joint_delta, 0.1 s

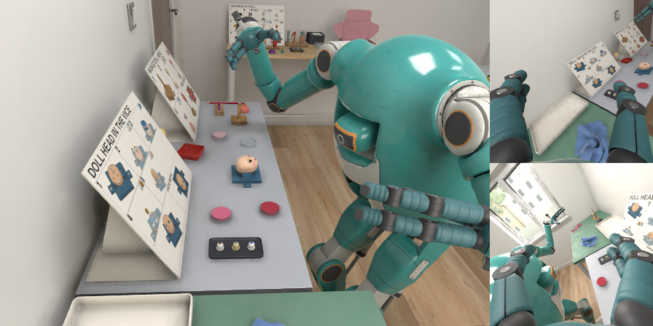R joints 27 49 48 133 -50 75 -80, 332 -229 1131, 28 96 -5, 81 -26 -52, 113, tips 0 -66 146, 12 64 147, -12 64 147. L joints 26 51 60 108 -61 86 -147, 413 412 1117, 62 -79 -7, -73 -54 -41, 126, tips 0 75 145, 12 -74 147, -12 -74 147. Torso joints 402. Base. Camera 676 667 1346, -30 -81 -50, -94 33 3

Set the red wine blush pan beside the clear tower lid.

R453481463448501509536485t500508500i500490499m500490499 B500500500
